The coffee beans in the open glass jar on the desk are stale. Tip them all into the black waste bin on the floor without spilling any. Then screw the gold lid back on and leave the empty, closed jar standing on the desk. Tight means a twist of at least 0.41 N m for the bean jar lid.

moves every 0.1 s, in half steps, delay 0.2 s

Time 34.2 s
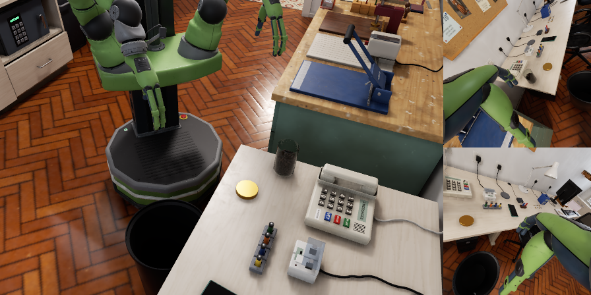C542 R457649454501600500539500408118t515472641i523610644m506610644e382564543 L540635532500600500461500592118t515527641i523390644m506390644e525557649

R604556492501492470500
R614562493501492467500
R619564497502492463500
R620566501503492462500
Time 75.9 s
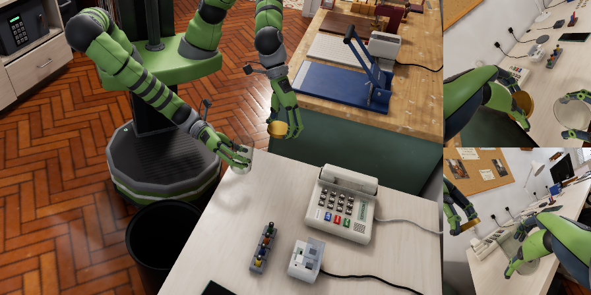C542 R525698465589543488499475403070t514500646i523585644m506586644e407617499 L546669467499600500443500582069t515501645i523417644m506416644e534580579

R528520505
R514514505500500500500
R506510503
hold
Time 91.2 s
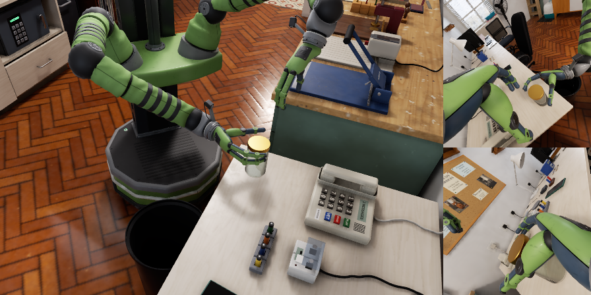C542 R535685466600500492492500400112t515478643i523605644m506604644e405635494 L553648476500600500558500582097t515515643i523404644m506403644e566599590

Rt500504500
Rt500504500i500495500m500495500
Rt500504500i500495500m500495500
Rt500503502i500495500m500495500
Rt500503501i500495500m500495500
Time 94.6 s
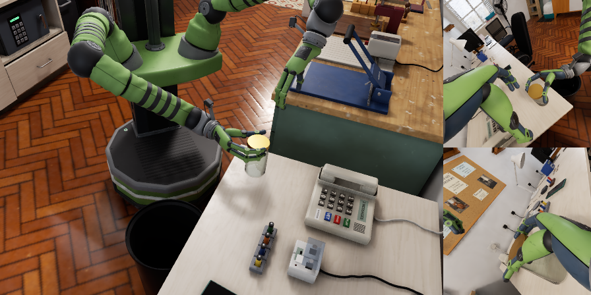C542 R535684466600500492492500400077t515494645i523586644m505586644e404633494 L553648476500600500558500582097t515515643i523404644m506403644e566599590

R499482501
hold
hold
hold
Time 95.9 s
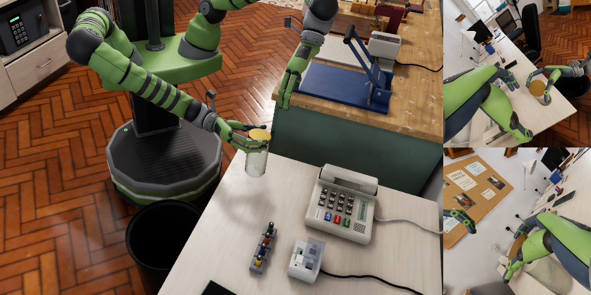C542 R535677465599510492493487401078t515493644i523586644m505586644e405625496 L553648476500600500543500590097t515515643i523404644m506403644e565595593

R499476501461500535500 L506492506500456500500
R500480503461500535500 L506492506499456499500
R500482503463500534500 L506490506499456499500
R500484503463500534500 L506492506499458499500
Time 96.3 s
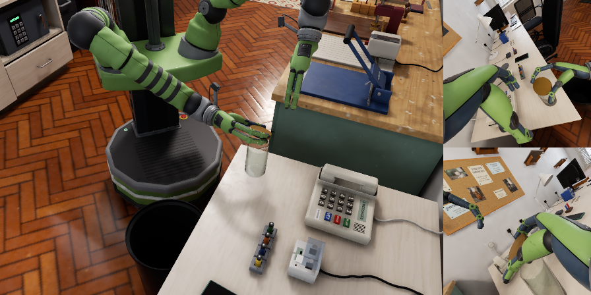C542 R535674465596526488498465406078t515493644i523586644m506586644e407615500 L554647477500600500520500598097t515515643i523404644m506403644e561588596

R499484501463500534500 L506490506500458500500
R499484501461500532500 L509490505500456500500e469472504
R499484501461500532500 L509490505500456500500
R499484501461500532500 L509490505499456499500
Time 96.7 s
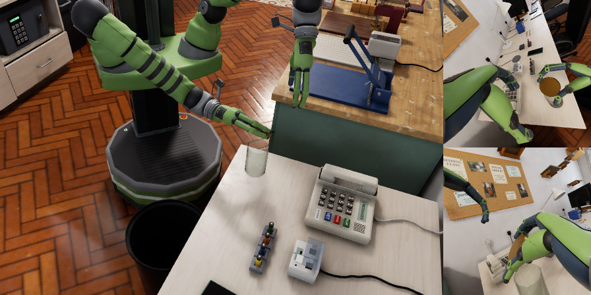C542 R535673465589541481506446416078t516493644i523586644m506586644e410606505 L556646477500600500496500600097t515515643i523404644m506403644e555581598

R499486501463500534500 L506490506499458499500
R499484501463502534500 L506490506499458499500
R497486503463502534500 L506490506500456500500
R499486501461500535500 L509490505500456500500
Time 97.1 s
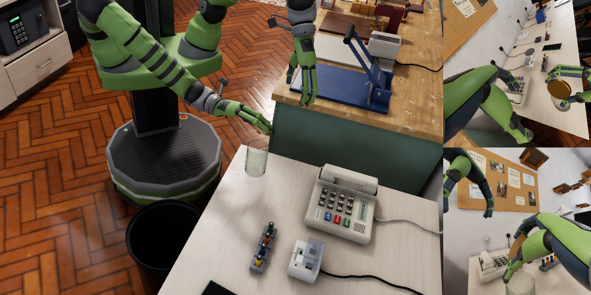C542 R535671465581551471518432429078t516493644i523586644m506586644e414600510 L557645478500600499471500596097t515515643i523404644m506403644e550577599

R499488501461500535500 L507490504500456500500
R499492501463500534500 L506490506500456500500
R499494501463500534500 L504492504500456500500
R499496501463500534500 L506492506500458497500
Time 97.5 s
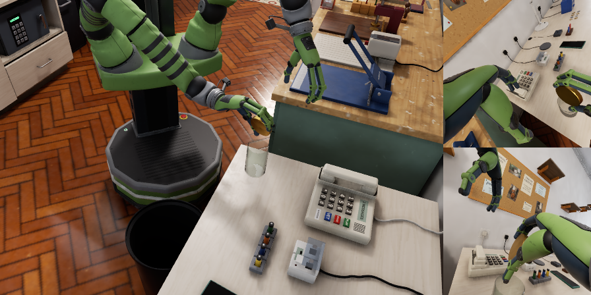C542 R534670464570558459532423445078t516493644i523586644m506586644e417594515 L559644479499600499449500586097t515515643i523404644m506403644e545574597

R499498501461500532500 L504494504500458497500
R500498503461500532500 L504494504501458499500
R500498500461500532500 L503494503500456500500
R501498501463500534500 L500494503500456500500
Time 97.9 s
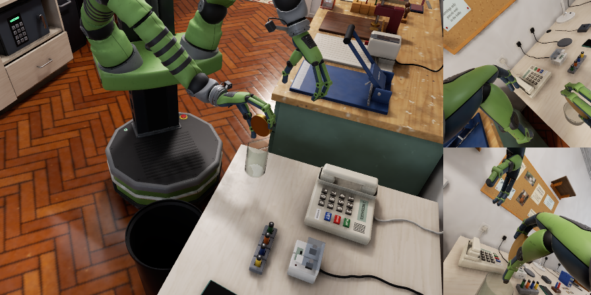C542 R533670463559560446546420462078t516493644i523586644m506586644e421591520 L560643479500600499429500571097t515515643i523404644m506403644e540573595

R500498500463502534500 L500494503500456500500
R499500501463502534500 L500496503501456499500
R499502501461500535500 L499496501500456500500e486516465
R499504501461500535500 L499498501501458499500
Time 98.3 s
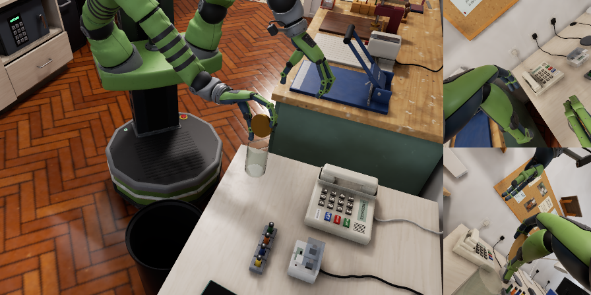C542 R533670462548557434561424479078t516493644i523586644m506586644e426588525 L561642480499600499414500551097t515515643i523404644m506403644e537573591

R499506501463500534500 L499498501500458500500
R499508501461500532500 L499498501501458499500
R497510500461500532500 L496498502500456500500
R499510501461500532500 L494500500500456500500
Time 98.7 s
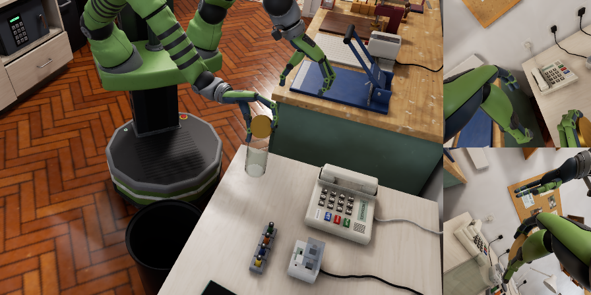C542 R532670462538550422575434494078t516493644i523586644m506586644e432587530 L561642480499600499404500529097t515515643i523404644m506403644e534575586

R499512501463500534500 L489504497500456500500
R499512501463502534500t500508502i499491500m500495500 L483508492501458499500
R497512500463502534500 L476514488501458499500
R499514501463500534500 L470518482501458499500
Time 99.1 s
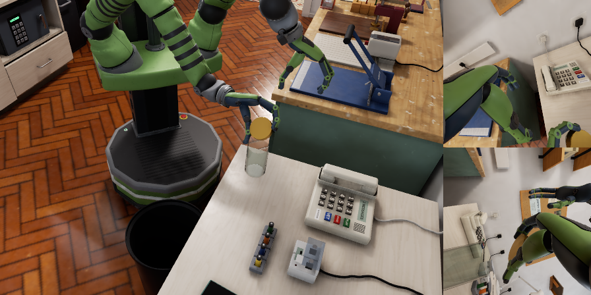C542 R532672461530538412586449507078t516493644i523586644m506586644e437588534 L560642479499600499400499504097t515515643i523404644m506403644e531578579

R499518501463500534500 L466522481500456500500
R497522500461500532500 L463524478500456500500
R497526503461500532500 L461524477500456500500
R496528502461500532500 L461524477500458500500
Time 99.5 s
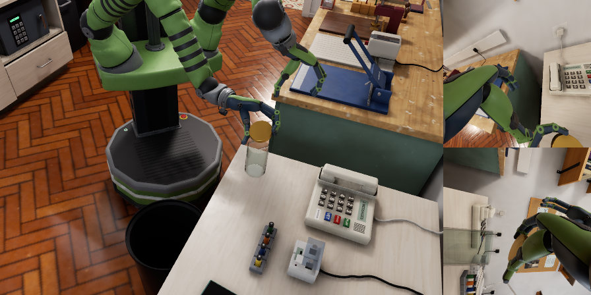C542 R532674460524524406594469516078t515493644i523585644m506586644e444590538 L556646476500600499402500480097t515515643i523404644m506403644e526583570

R497528503465500531500 L464522480500460500500
R499526501470502526500 L467520482500464500500
R499518501478502520500 L476516488500470500500
R499514501483500515500 L481510491501476499500
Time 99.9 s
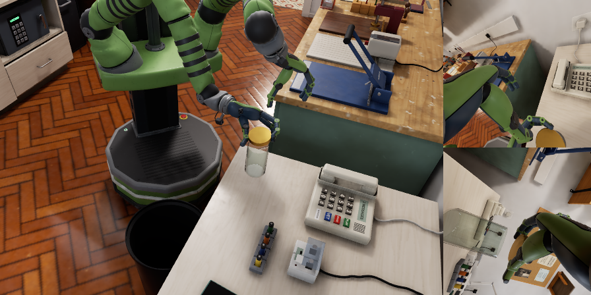C542 R531678460521508403597490520078t515493644i523585644m506586644e451594542 L550650472500600499409499458097t515515643i523404644m506403644e521592560

L487504496
L493502499500492500500
hold
hold
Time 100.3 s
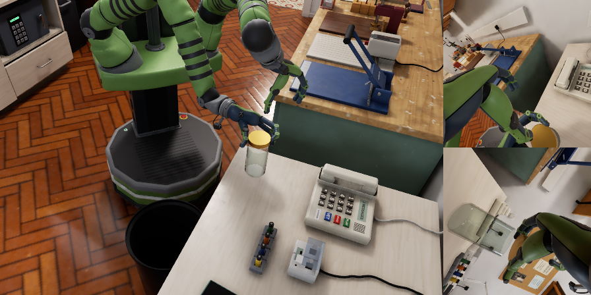C542 R531680460521500402598500521078t515493644i523585644m506586644e455597545 L547652471500600500416500446097t515515643i523404644m506403644e517600554

hold
R499498501
R500502503
R500506503
R500510503
R500512503
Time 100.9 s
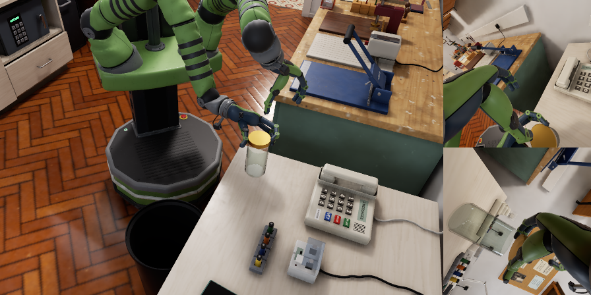C542 R531680460521500402598500521078t515493644i523585644m506586644e456597545 L547652471500600499416499446097t515515643i523404644m506403644e517600553

R500512503
R499512504
R499512504
R497510503
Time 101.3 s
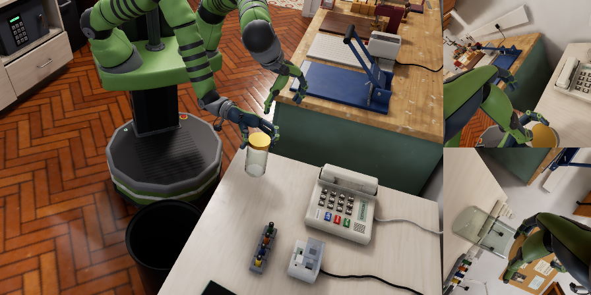C542 R532682461521500402598500521078t515493644i523585644m506586644e456599544 L547652471500600499416499446097t515515643i523404644m506403644e517600553

R499508501
R499506501
hold
R499502501
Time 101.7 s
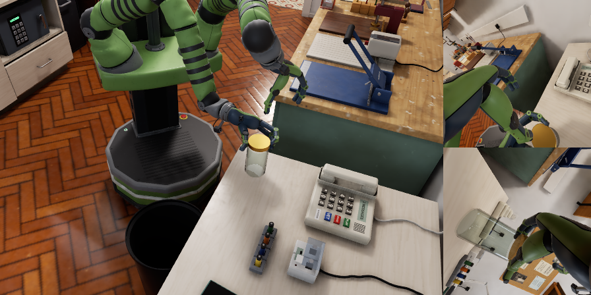C542 R531684461521500402598500521078t515493644i523585644m506586644e457600544 L547652471500600499416499446097t515515643i523404644m506403644e517600553

R499502501
hold
R499502501
R499504501
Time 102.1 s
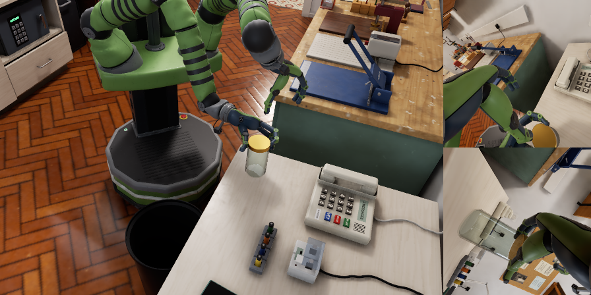C542 R532685461521500402598500521078t515493644i523585644m506586644e458601544 L547652471500600499416499446097t515515643i523404644m506403644e517600553

hold
R499498501
hold
hold
hold
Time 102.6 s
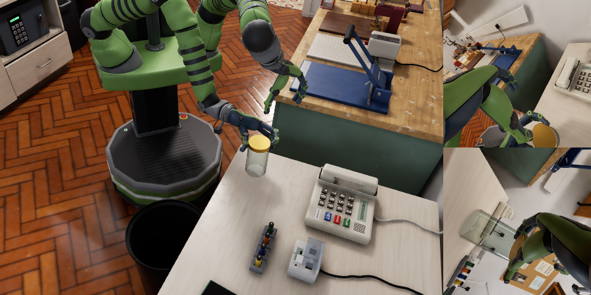C542 R532685461521500402598500521078t514493644i523585644m505586645e458601544 L547652471500600499416499446097t515515643i523404644m506403644e517600553

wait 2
Rt502507502i499492499m500496499
Rt501503501i500497500m500498500
Rt500499500i500501500m500501500
Ri500501500
Rt500498503i500502500m500502500
Rt500498501i500502500m500502500
Ri500505500m500505500
Rt500489497i500513499m500513499
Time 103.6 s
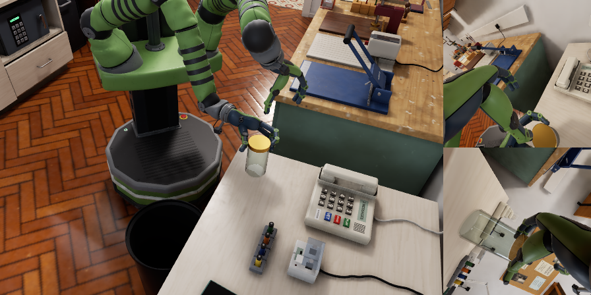C542 R532685461521500402598500521081t515491645i523587644m505588645e458601544 L547652471500600499416499446097t515515643i523404644m506403644e517600553

Rt500487497i500513499m501513499
Rt500490498
Rt501498499
hold
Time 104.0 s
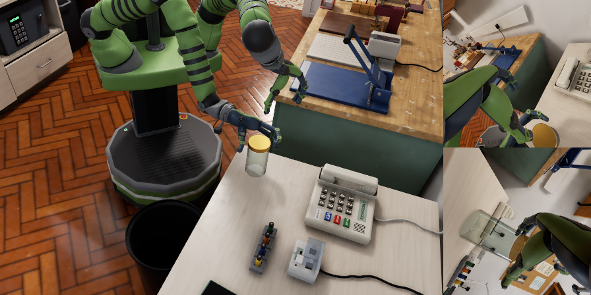C542 R532685461521500402598500521103t515482644i523599644m505600644e458601544 L547652471500600499416499446097t515515643i523404644m506403644e517600553

hold
R499502501 L494502500
R497506500 L489506497
R496516502 L479516491
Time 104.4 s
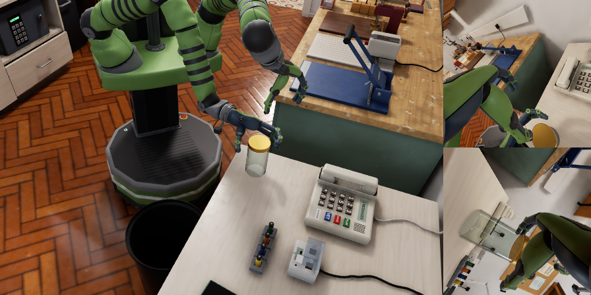C542 R532685461521500402598500521107t515480643i523602643m506603644e458601544 L547652471500600499416499446097t515515643i523404644m506403644e517600553

R496526502 L467526485
R497538503 L458540480
R499544501 L450552477
R499544501 L448562476
